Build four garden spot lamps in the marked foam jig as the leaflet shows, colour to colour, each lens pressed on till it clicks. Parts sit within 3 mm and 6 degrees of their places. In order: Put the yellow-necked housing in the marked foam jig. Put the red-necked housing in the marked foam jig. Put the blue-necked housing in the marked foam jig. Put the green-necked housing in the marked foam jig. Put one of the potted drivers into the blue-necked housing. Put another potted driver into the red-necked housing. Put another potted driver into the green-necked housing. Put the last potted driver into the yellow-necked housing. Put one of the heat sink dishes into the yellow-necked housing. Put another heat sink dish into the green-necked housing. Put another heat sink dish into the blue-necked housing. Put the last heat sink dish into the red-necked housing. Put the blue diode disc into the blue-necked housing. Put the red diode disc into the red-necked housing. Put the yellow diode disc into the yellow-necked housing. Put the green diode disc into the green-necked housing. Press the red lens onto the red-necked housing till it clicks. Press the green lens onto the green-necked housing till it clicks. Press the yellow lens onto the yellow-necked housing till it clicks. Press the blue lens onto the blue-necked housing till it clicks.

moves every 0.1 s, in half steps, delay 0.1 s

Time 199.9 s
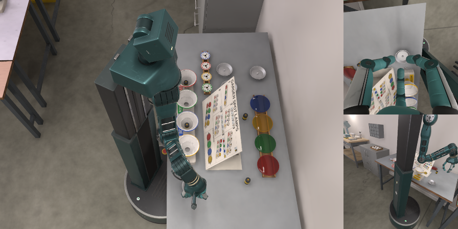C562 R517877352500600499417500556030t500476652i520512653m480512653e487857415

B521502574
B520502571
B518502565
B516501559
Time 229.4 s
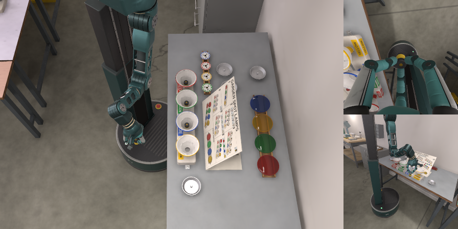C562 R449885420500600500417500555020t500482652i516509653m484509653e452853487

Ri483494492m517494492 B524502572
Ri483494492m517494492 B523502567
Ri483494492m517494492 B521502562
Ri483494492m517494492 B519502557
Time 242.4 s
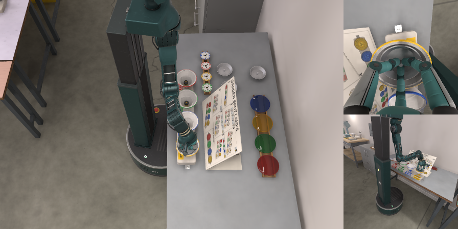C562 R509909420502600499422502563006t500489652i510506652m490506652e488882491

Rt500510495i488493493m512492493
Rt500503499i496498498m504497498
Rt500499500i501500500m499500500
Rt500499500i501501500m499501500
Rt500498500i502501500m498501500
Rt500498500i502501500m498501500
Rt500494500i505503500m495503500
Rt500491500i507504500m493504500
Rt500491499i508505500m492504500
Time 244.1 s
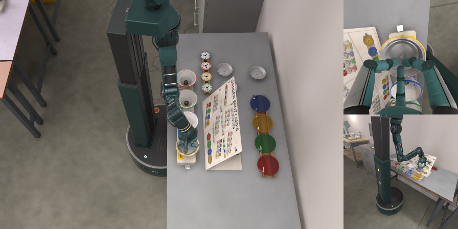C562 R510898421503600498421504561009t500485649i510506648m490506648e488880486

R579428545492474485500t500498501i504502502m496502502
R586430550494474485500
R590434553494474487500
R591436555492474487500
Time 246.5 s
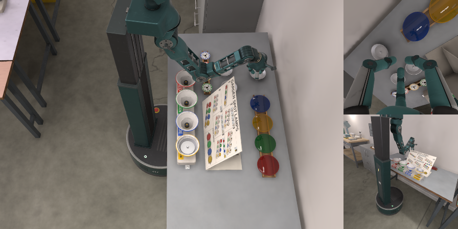C562 R607891521513599502409513461023t500480652i517510652m483510652e528873512

R543580585499484508500
R541582582499482508500
R538584576497482508500
R532582565497484508500
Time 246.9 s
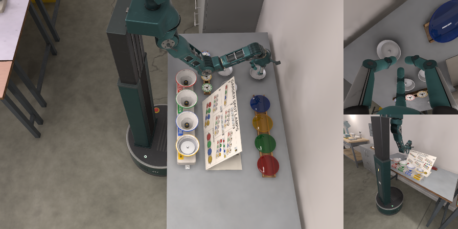C562 R616909540505600502414505449023t500480652i517510652m483510652e535868519

R521568541499490506500
R511548520500494502500
R505524505
R502506498
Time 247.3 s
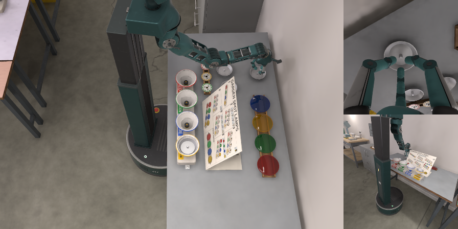C562 R620924550499600499419499441023t500480652i517510652m483510652e542861525

hold
hold
hold
hold
R498520500
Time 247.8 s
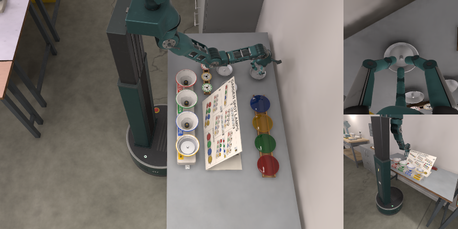C562 R621925550500600500419500441023t500480652i517510652m483510652e542861525

R496538499
R496538499
R500528500
R500516500
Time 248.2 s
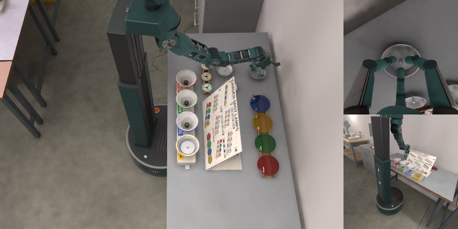C562 R620931550500600500419500441023t500480652i517510652m483510652e543861525

hold
hold
Rt500502500i498499500m502499500
Rt500504500i496498500m504498500
Rt500504500
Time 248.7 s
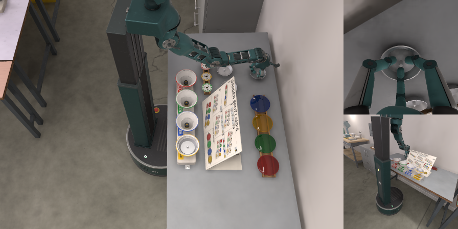C562 R620933550500600500419500441023t500480652i517510652m483510652e543860525

Rt500504500i496498500m504498500
Rt500504500i496498500m504498500
Rt500504500i496498500m504498500
Rt500504500i496498500m504498500
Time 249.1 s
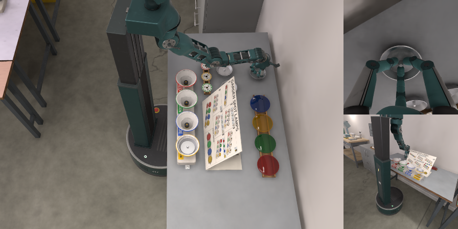C562 R620933550500600500419500441012t500485652i512507652m487507652e543860525

Rt500504500i501500500m499500500
Rt500502499i497498498m503498498
Rt500506496i490494494m510494494
Rt500510494i484491491m516491491
Rt500511494i483491490m517491490
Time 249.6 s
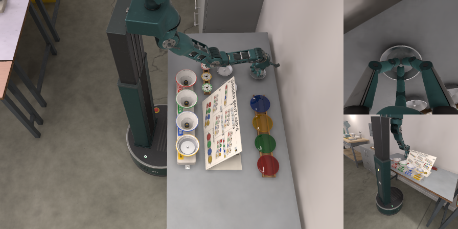C562 R620933550500600500419500441008t500488652i511506652m489507652e543860525

R500496500
R500478500
R500456500
R500442500
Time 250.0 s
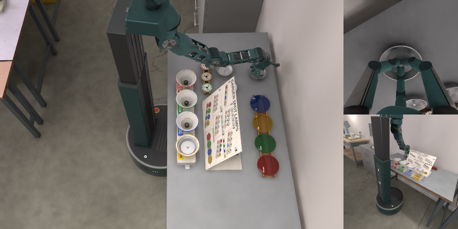C562 R620931550500600500419500441006t500489651i510506652m489506652e543861525

R500434500
R500440500
R500452498500500502500
R502472500
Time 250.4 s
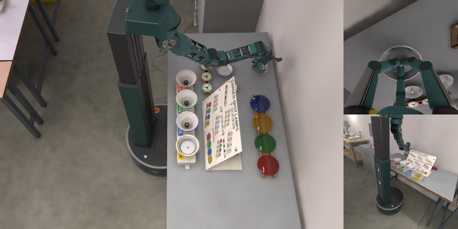C562 R620918550501600500419500441006t500489651i510506652m489506652e541862524

hold
R500500500
hold
B499500500
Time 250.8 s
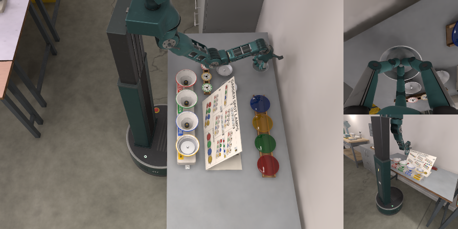C562 R620914550500600500419500441006t500489651i510506652m489506652e542861524

B492500500
B479500500
B465500501
B453500501
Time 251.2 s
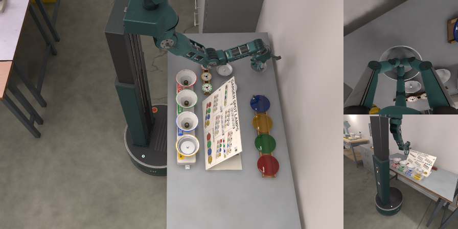C562 R616915551499600500419499441006t500489651i510506652m489506652e538861525

B445500501
B441500501
B443500501
B448500501
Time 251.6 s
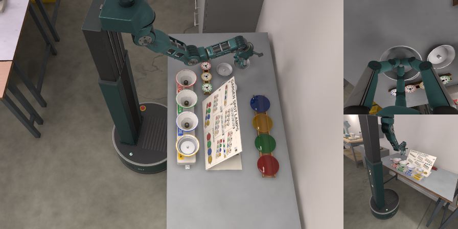C562 R590914556500600500419500441006t500489651i510506652m489506652e516861530

B458500501
B470500500
B485500500
hold
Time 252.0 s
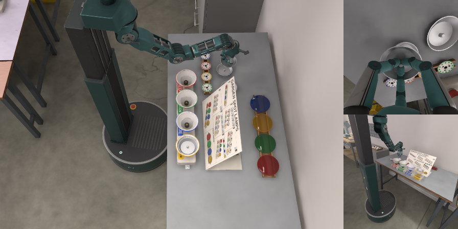C562 R573914559500600500419500441006t500489651i510506652m489506652e497861533

hold
hold
hold
hold
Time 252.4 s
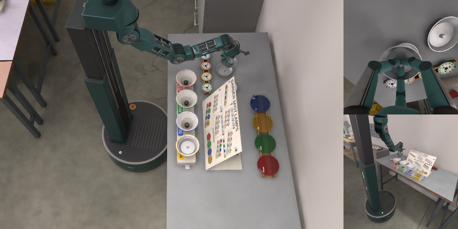C562 R575915559499600500419499441006t500489651i510506652m489506652e496861534

hold
hold
hold
R486492482500504500500
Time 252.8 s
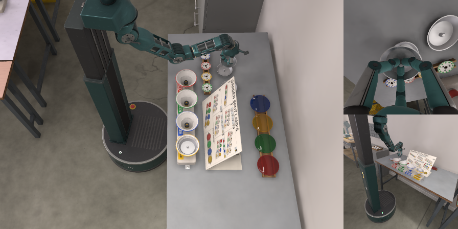C562 R574914559500600500419500441006t500489651i510506652m489506652e496861534

R467480461498506500500
R448472438498510498500
R438464425496514497500
R431460416496516499500
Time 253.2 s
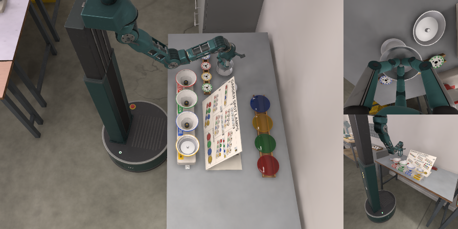C562 R566910549501600499416501446006t500489651i510506652m489506652e489867530

R429460415496516499500
R429462413496518499500
R430462411498518500500
R430464411498516500500
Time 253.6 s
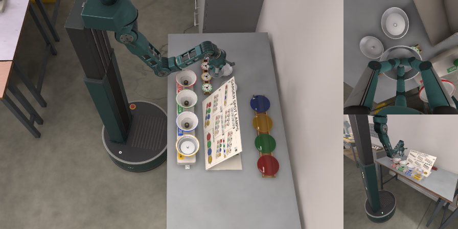C562 R551901530503600497410501457006t500489651i510506652m489506652e477875523

R428468409498516500500
R426476409500518502500
R424484411503518505500
R419490414503518505500
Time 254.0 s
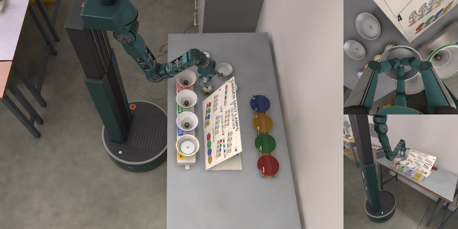C562 R534894511503600497405502469006t500489651i510506652m489506652e467879516

R414494419503518505500t500511494i484492491
R416500426503520505500
R422508435501518504500
R444516456501514504500
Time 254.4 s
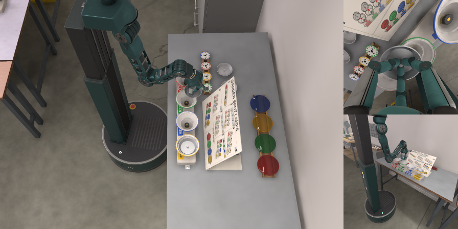C562 R516894494501600500401501483006t500489651i510506652m489506652e457882512

R469522475500510502500
R487516490
hold
hold
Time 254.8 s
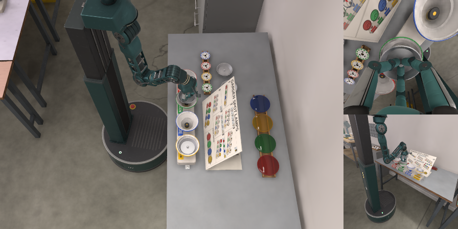C562 R510897489500600500401500489006t500489651i510506652m489506652e450883513

hold
R500520500500500502500
R498542502499500504500i484492491
R497548504i484492491
R497544504i484492490
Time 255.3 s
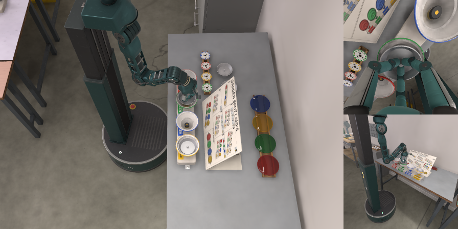C562 R510901489498600500401498489006t500489651i510506652m489506652e448884515

R500534500i484492490
R500522500i484492490
R500512500i484492491m516492491
Ri484492491
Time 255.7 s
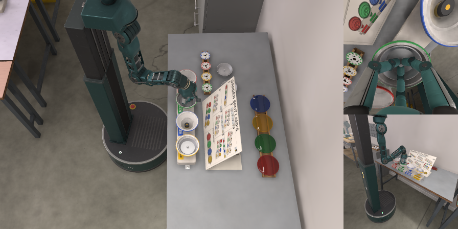C562 R509909490498600499401498489006t500489651i510506652m489506652e444884517

Ri484493491
R500502500i484493491
Rt500508496i488494493m512494493
Rt500503499i496498498m504498498
Rt500499500i501500500m499500500
Rt500499500m499501500
Rt500498500i501501500m499501500
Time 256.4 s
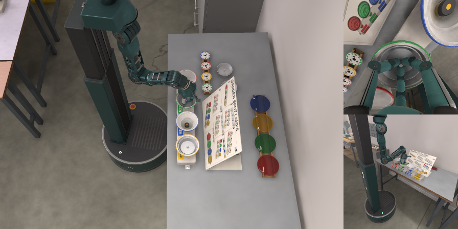C562 R509909490498600499401498489009t500488652i511506652m488507652e444884517

Rt500497500i502501500m498501500
Rt500494500i506504500m495503500
Rt500492500i507504500m494504500
Rt500492501i508504501m493504501
Rt500493501i506504501m494503501
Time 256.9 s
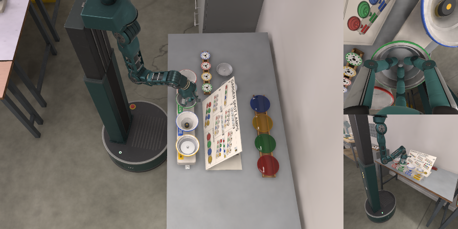C562 R509909490498600499401498489020t500482651i516509651m484509651e444884517

R500498500t500496501i503502501m497502501
R500480500t500502500i496498499m504498499
R502458500t500509497i488493495m511493495
R509446507498500500500t500513495i483490492m517490492
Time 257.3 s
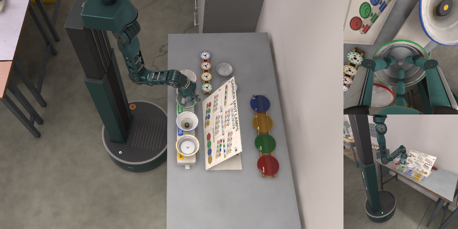C562 R509906490498600499401498489023t500479652i517510652m483510651e444884517

R520446519496500497500t500498502i503502502m497502502
R545456541493498495500
R572468565491496495500
R588484581491494495500
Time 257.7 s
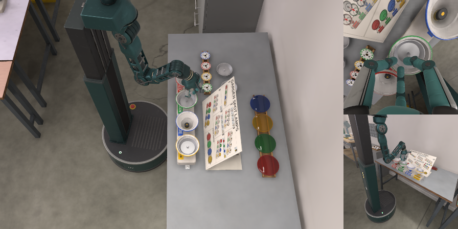C562 R517896496501600495401501488020t500481652i515509652m485509652e452883514

R593502586489492492500
R591518586489492492500
R589528585489490494500
R590540577490488497500
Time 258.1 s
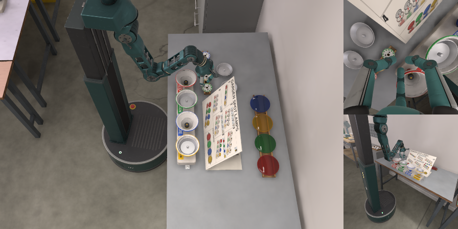C562 R537897514505599487402503482024t500480653i518510653m482510652e462881519

R594550564496488497500
R599560540504492501500
R605568517512496504500
R600572496519500507500
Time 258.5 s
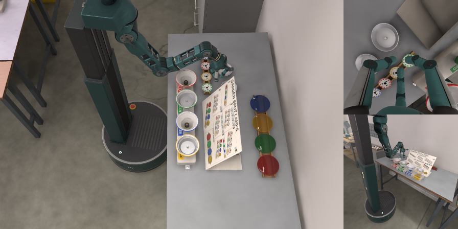C562 R558908527505599485403502475024t500480653i518510653m482510652e474877524

R587570484521502507500
R559558484518502504500
R530544488512502502500
R511526491506502499500
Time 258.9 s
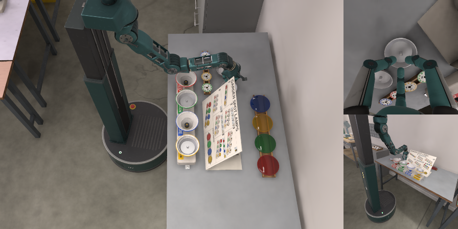C562 R574922525499600498403499476024t500480653i518510653m482510652e490868521

hold
hold
hold
hold
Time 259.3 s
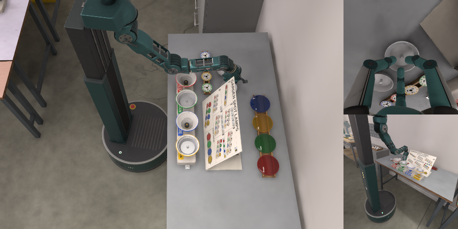C562 R574924525500600500403500476024t500480653i518510653m482510652e491867520

hold
R498520498
R496540497502500500500
R496542497
